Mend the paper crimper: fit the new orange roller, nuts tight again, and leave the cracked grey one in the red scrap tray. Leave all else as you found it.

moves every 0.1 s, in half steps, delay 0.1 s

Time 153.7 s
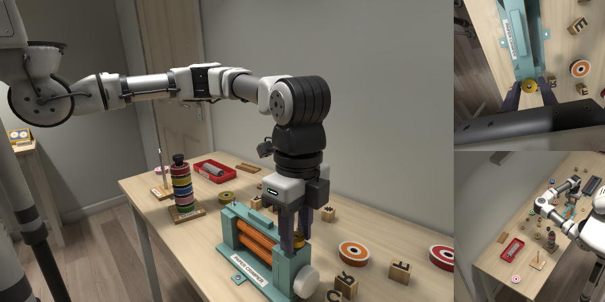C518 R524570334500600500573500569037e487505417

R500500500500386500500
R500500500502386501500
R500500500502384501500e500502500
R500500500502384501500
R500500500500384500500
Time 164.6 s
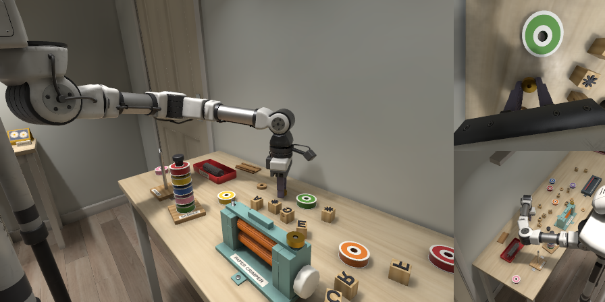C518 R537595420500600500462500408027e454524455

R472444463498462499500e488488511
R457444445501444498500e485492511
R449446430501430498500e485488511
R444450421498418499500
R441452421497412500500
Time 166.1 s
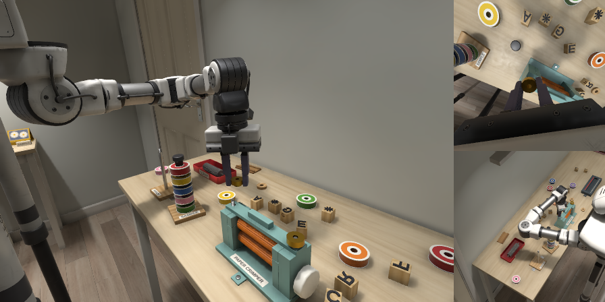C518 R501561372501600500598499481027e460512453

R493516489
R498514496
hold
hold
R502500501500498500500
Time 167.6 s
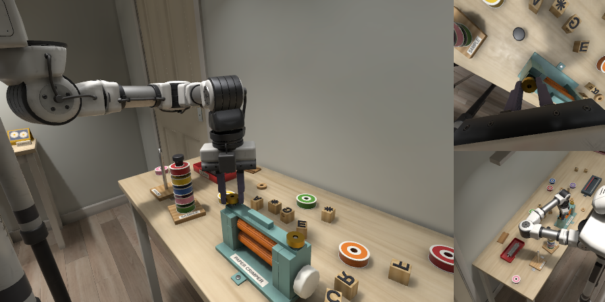C518 R498570368500600500599500489027e461516451

hold
R500506500500522500500
R500506500501548498500
R502506501501580498500
R502506501501604498500
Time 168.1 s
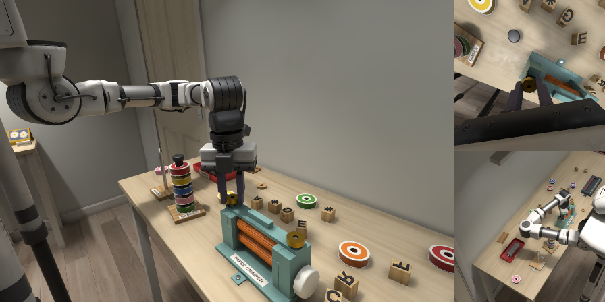C518 R498570368500600500595500469027e461516451

R502506501501620498500e501498498
R502506501501624498500
R503506500500622497500
R503506500500622497500
R503506500500622497500
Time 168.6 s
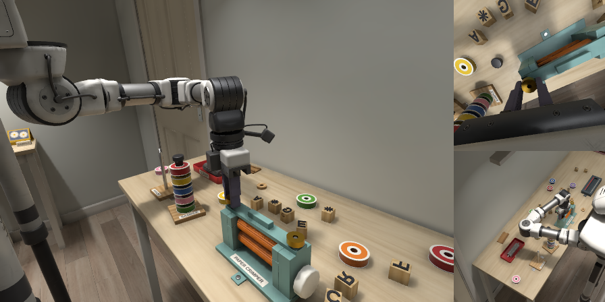C518 R498570369499600500525500403027e461514451

R503506500500624497500e499494502
R501506498500624497500
R501506498500624497500
R501506498500624497500e499496502
R501506498500624497500
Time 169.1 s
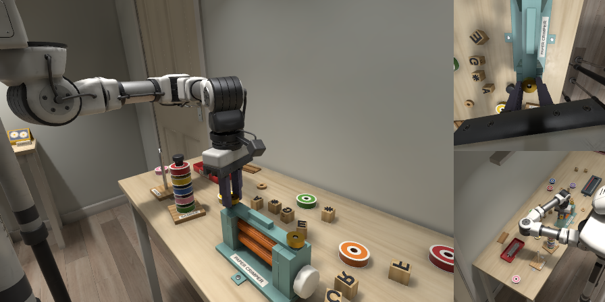C518 R498570369500600500429500430027e461511452

R501506498500622497500
R503506497501622498500
R501506496501624498500e501500498
R500506497500624497500
R500506497498624499500
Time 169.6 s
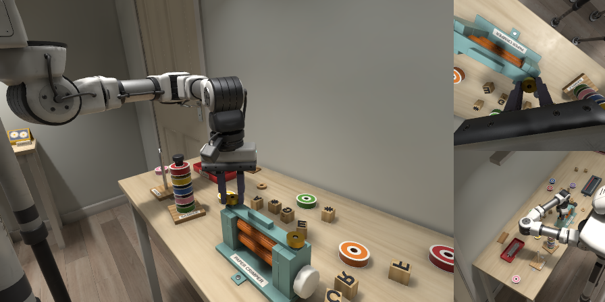C518 R499570369500600500403500526027e461509452

R500506497498624499500e500498500
R500506497501624498500
R500506497501622498500
R500506497498622499500e499498502
R500506497498624499500
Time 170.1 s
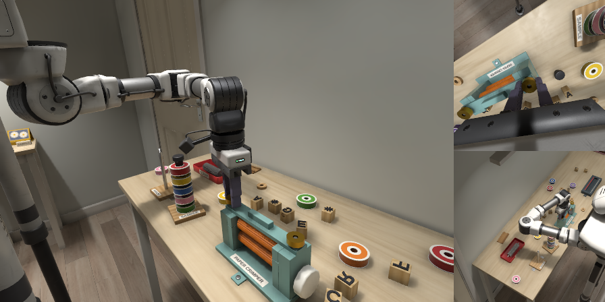C518 R499570369500600500474500596027e461507451

R498506499501624498500
R498506499500620497500e502500501
R498506499498606499500
R498506499500588500500
R498506499500562500500
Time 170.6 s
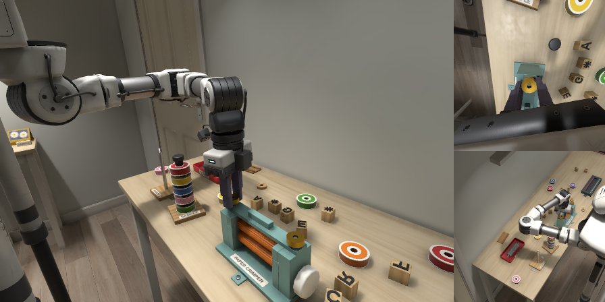C518 R499570369500600500565500576027e461507452

R500506500500538500510
R500506500500520500500
hold
hold
hold
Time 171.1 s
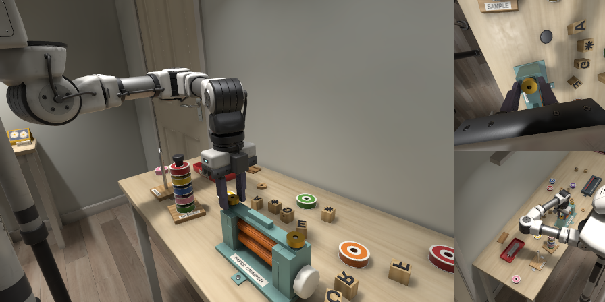C518 R499571369500600500582500558037e461506451

hold
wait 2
R500500500500456500500e502506501
R500498500500412500500
R500498500500386500500
R500498500499384502500
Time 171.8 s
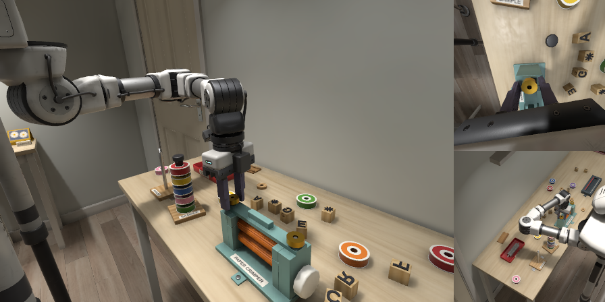C518 R499571369500600500563500578037e461507451

R500500500499382502500e499508502
R500500500499382502500
R500500500500384500500
R500500500500384500500
R498500499499384502500
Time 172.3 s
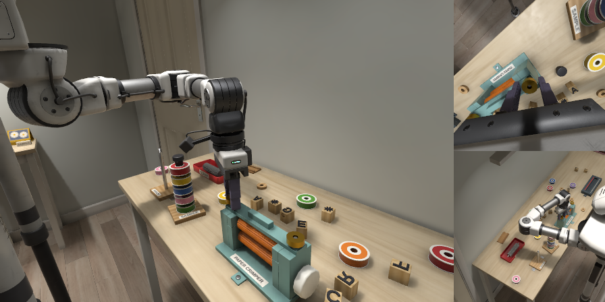C518 R499570369500600500468500595037e461508452

R500500500499384502500
R500500500499384502500
R500500500499384502500e500518497
R500498500499384502500
R500500500500382500500
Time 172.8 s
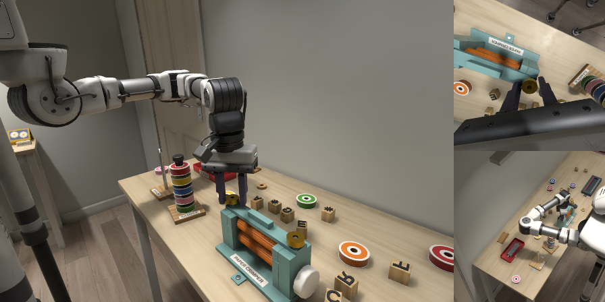C518 R498570368500600500403500525037e461509452

R500502500502382501500
R500498500500384500500
R500498500499384502500
R500500500499384502500
R500500500499384502500
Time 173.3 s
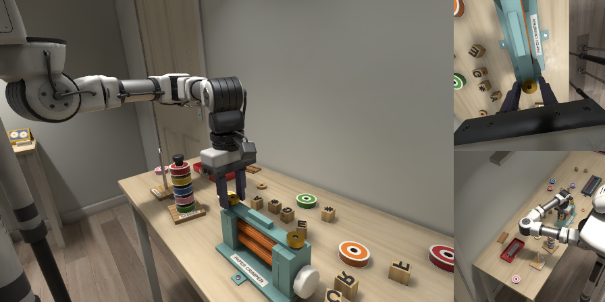C518 R499570368500600500427500432037e461510452

R500500500500384500500
R500498500500382500500
R500498500500382500500e501512498
R500500500499384502500
R500500500499384502500
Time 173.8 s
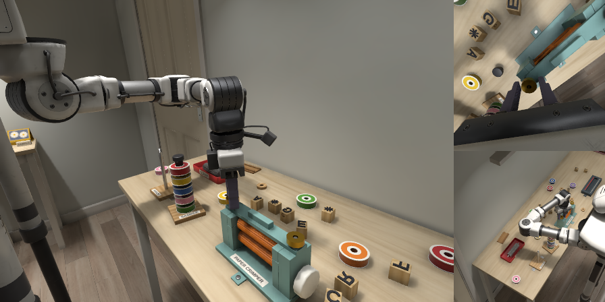C518 R499570368501600500519500402037e461512452

R500498500499384502500
R500500500500384503500
R500500500500384503500e500512500
R500500500500392500463
R500500500500436500500
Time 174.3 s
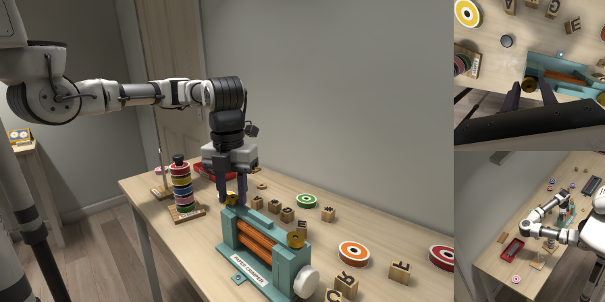C518 R499570368500600500593500462037e461514451

R500500500500490500500
R500500500500550500500
R500500500501588498500
R500500500501610498500
R500500500501614498500e501498498
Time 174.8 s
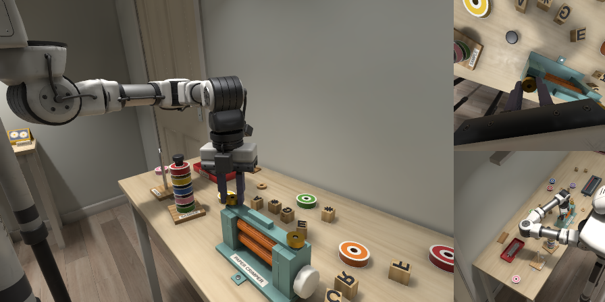C518 R498570368500600500592500460027e461514451

R500500500500616497500
R501500498500614497500
R501500498500614497500
R501500498500614497500
R501500498500616497500e500496500
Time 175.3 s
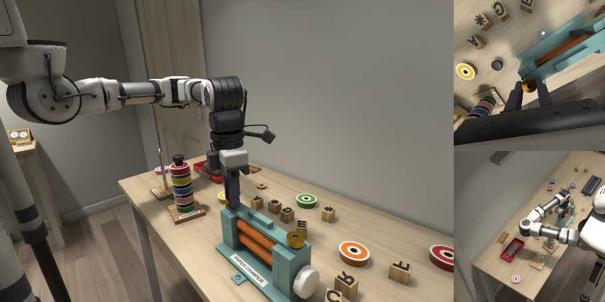C518 R498570369499600500518500402027e461512451

R501500498500616497500
R501500498500614497500
R501500498500614497500
R501500498498614499500e497498503
R501500498498616499500
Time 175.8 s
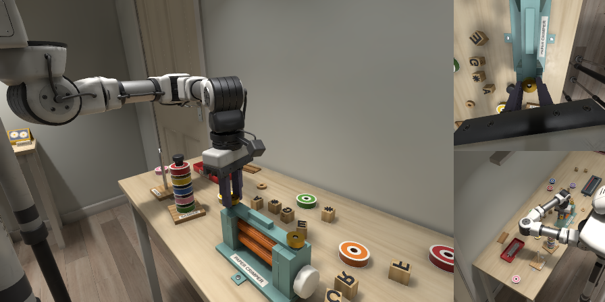C518 R498570369500600500428500430027e461510451

R501500498500616497500
R501500498500616497500
R500500497498614499500e499498502
R500500497498614499500
R500500497498614499500
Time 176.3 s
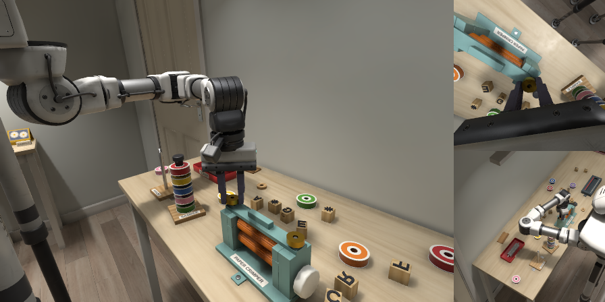C518 R499570369499600500402499522027e461509451

R500500497498616499500e499498502
R500500497498614499500
R500500497498614499500
R500500497498614499500
R500500497498616499500e496502505
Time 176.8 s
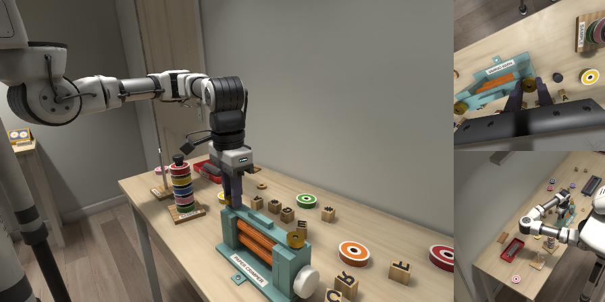C518 R499570369499600501463499593027e462507451

R500500497498616499500
R500500497498612499500
R498500499498600499500
R498500499498584499500
R500500500498560499500e496506505
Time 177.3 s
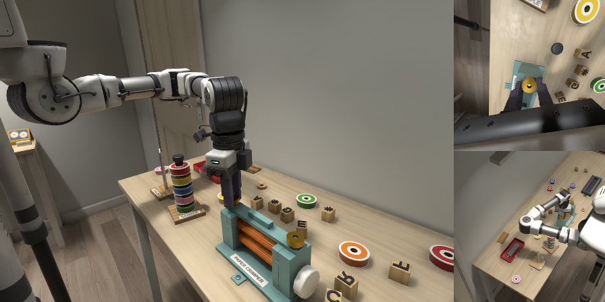C518 R499570369500600501555499584027e462506451

R500500500498538499510
R500500500498518499500
hold
hold
hold
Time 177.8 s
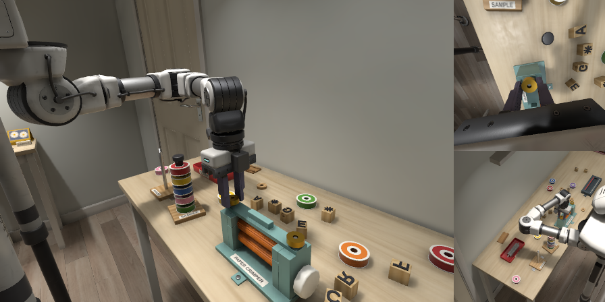C518 R499570369500600501578500563036e462507451

hold
hold
R501500498499456502500
R500500500499412502500
R500500500499386502500
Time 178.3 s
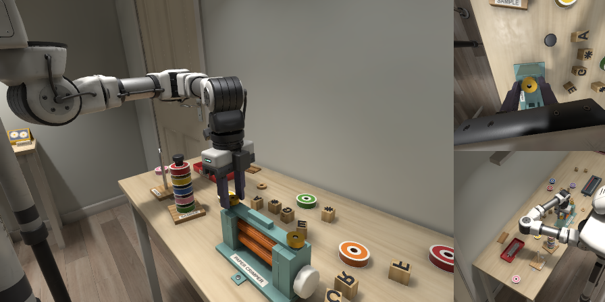C518 R499570368500600500565500576037e461507452

R500500500500384500500e499506502
R500500500500384500500
R498500499499384502500
R500500500499384502500
R500500500499384502500e499506502
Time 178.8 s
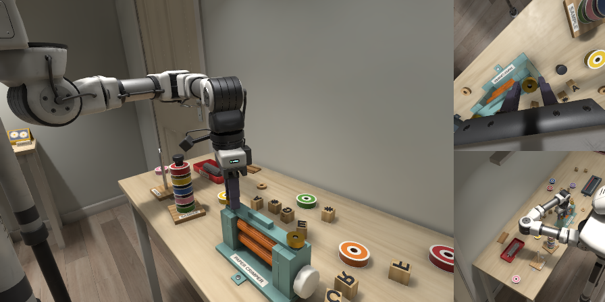C518 R498570368500600500472500596037e461508452

R500500500502384501500
R500500500499384502500
R500500500499384502500e498508499
R500500500499382502500
R500500500500382500500
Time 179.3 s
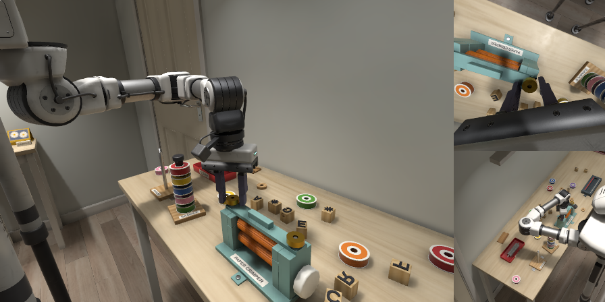C518 R499570368500600500404500528037e461509452

R500504500500384500500
R500500500500384500500
R500500500499384502500
R500500500499384502500
R500500500499384502500
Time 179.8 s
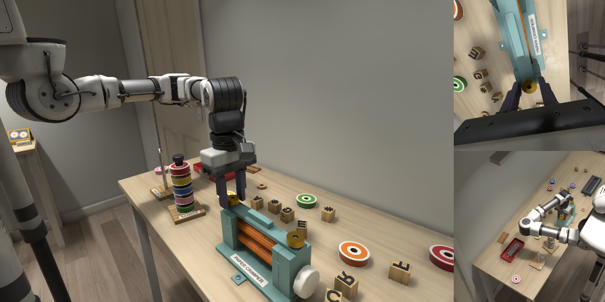C518 R499570368500600500424500434037e461510451

R500500500500384500500e501510498
R500500500500384500500
R500500500499384502500
R502496501499382502500
R500500500500382503500e501510498
